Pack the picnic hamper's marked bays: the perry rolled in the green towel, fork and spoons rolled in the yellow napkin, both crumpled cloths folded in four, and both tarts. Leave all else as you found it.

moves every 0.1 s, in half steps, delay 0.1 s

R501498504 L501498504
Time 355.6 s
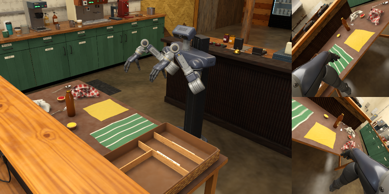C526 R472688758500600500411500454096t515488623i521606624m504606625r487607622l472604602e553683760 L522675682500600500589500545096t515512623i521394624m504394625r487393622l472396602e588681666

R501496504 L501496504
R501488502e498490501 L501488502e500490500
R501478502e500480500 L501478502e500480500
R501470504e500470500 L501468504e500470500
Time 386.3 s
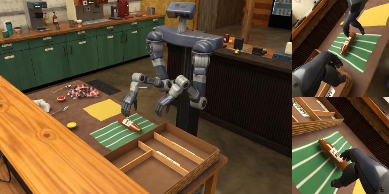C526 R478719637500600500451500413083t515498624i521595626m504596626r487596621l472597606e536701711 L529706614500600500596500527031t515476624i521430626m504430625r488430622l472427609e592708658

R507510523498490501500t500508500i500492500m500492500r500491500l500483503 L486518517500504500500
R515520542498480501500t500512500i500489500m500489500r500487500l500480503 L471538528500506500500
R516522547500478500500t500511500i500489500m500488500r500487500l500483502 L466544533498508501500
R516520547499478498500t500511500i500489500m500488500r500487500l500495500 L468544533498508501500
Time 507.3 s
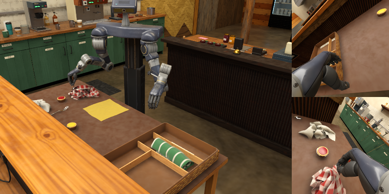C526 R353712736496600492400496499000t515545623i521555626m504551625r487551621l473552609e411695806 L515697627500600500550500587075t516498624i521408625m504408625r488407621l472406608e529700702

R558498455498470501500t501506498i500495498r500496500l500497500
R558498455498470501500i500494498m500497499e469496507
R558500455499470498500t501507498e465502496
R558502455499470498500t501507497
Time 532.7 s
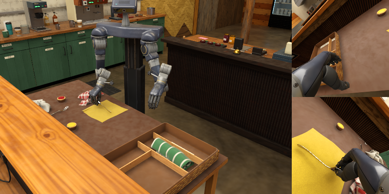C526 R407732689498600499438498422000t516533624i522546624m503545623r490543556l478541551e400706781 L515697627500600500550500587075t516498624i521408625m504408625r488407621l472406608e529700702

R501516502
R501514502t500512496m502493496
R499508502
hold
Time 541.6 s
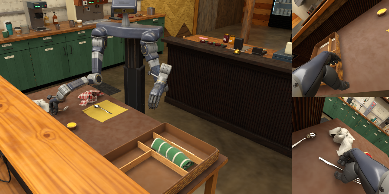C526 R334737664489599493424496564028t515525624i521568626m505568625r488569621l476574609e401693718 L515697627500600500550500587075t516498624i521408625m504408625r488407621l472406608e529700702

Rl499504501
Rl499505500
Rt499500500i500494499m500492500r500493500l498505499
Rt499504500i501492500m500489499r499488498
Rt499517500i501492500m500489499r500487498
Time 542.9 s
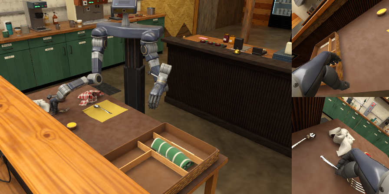C526 R334736664489599493424496564001t515532627i520548624m503546620r489543614l473583609e401693718 L515697627500600500550500587075t516498624i521408625m504408625r488407621l472406608e529700702

hold
hold
R501496502
R501488502
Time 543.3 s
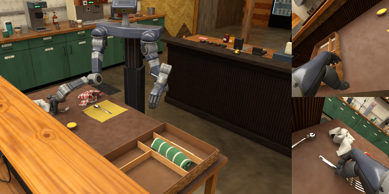C526 R334736664489599493424496564001t516532627i521547622m508548621r488546616l473583609e401693718 L515697627500600500550500587075t516498624i521408625m504408625r488407621l472406608e529700702

R501482502
R501480502t499511497i500507503m499503502r500502500
R501480502t499507498i501510504
R499482502t500506499i500506502m500505504
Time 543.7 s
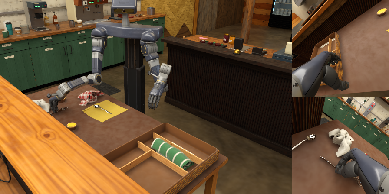C526 R334733664489599493424496564000t516537626i520547622m506545618r488546616l473583609e401693717 L515697627500600500550500587075t516498624i521408625m504408625r488407621l472406608e529700702

R499488502i500501500m498501501
Ri500498499
hold
hold
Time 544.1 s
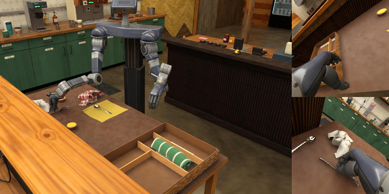C526 R334731664489599493424496564000t516541625i521553624m505550622r488548616l473583609e401693717 L515697627500600500550500587075t516498624i521408625m504408625r488407621l472406608e529700702

R503490503505500494500t499490499i503509501m502512503r502487474l505468490
R506480506509500489500t499482499i502514501m502520503r502492454l507454465
R504478507509498489500t499482499i502517501m502518502r501499460l504466455
R505480509509498489500r500504482l501489465
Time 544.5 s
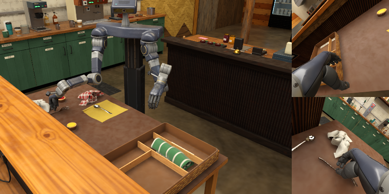C526 R335729665493600497423497564013t515533625i523561625m506561624r490535588l477549597e400691715 L515697627500600500550500587075t516498624i521408625m504408625r488407621l472406608e529700702

R510488512506500492500t500496500l500500487
R517496514r500500496l501500495
R519500515l501501497
R519500515
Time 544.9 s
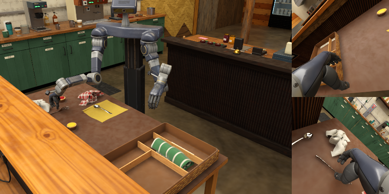C526 R337726667499600501423498564034t515522624i524572625m507571625r490539569l478538562e401690715 L515697627500600500550500587075t516498624i521408625m504408625r488407621l472406608e529700702

R519498515
R517498516
R509500510
hold
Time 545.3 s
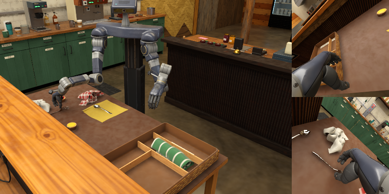C526 R342726670499600501423498564034t515522625i524572625m507571625r490540566l479539560e403693718 L515697627500600500550500587075t516498624i521408625m504408625r488407621l472406608e529700702

hold
hold
hold
R500510508500486500500
R502522514500470500500
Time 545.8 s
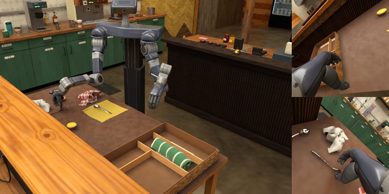C526 R342726670499600501422498562034t515522625i524572625m507571625r490540566l479539560e404695719 L515697627500600500550500587075t516498624i521408625m504408625r488407621l472406608e529700702

R503526518500466500500
R501524516500470500500
R501522510500480500500
R499518504
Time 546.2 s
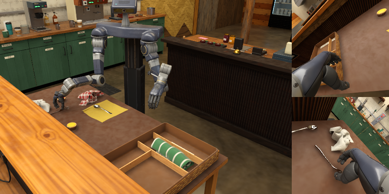C526 R342732673498600501410498543034t515522625i524572625m507571625r490540566l479539560e405700729 L515697627500600500550500587075t516498624i521408625m504408625r488407621l472406608e529700702

R501516502
R501516502
hold
R499502502
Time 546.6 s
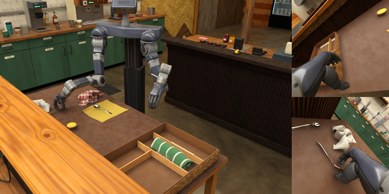C526 R342736673498600501409498541034t515522625i524572625m507571625r490540566l479539560e405701729 L515697627500600500550500587075t516498624i521408625m504408625r488407621l472406608e529700702

hold
hold
Rt500505500i500496500m500496500
Rt500506500i500495500
Ri500495500m500496500
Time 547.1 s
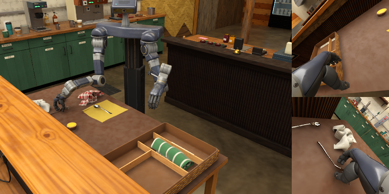C526 R342736673498600501409498541029t515525625i524570626m507569625r490540566l479539560e405701729 L515697627500600500550500587075t516498624i521408625m504408625r488407621l472406608e529700702

Rt500505500i500495500m500496500
Rt500505500i500495500m500496500
Ri500495500m500496500
Rt500505500i500494500m500496500
